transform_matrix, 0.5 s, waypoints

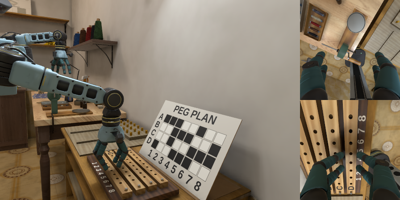R 160 -637 61, 0 0 -100, -89 47 0, 28, tips 18 -21 131, 19 23 131, -19 23 131, -19 -22 131. L 480 110 339, 0 0 -100, 0 -100 0, 112, tips 19 66 131, 19 -66 131, -19 -66 131, -19 66 131. Base. Camera -327 -1101 383, 83 54 -15, 55 -84 4
right matrix: -0.465 -0.885 0.001 0.160 -0.885 0.465 -0.001 -0.637 0.000 -0.001 -1.000 0.061; gripper: 0.028; thumb: 0.018 -0.021 0.131; index: 0.019 0.023 0.131; middle: -0.019 0.023 0.131; ring: -0.019 -0.022 0.131
left matrix: 1.000 0.000 -0.003 0.480 0.000 -1.000 0.002 0.110 -0.003 -0.002 -1.000 0.339; gripper: 0.112; thumb: 0.019 0.066 0.131; index: 0.019 -0.066 0.131; middle: -0.019 -0.066 0.131; ring: -0.019 0.066 0.131
base: 0.000 0.000 0.000

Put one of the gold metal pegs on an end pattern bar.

right matrix: -0.724 -0.685 0.075 0.228 -0.682 0.728 0.066 -0.604 -0.100 -0.003 -0.995 0.106; gripper: 0.022; thumb: 0.018 -0.019 0.131; index: 0.019 0.020 0.131; middle: -0.019 0.019 0.131; ring: -0.019 -0.020 0.131
left matrix: 1.000 0.000 -0.003 0.479 0.000 -1.000 0.001 0.111 -0.003 -0.001 -1.000 0.340
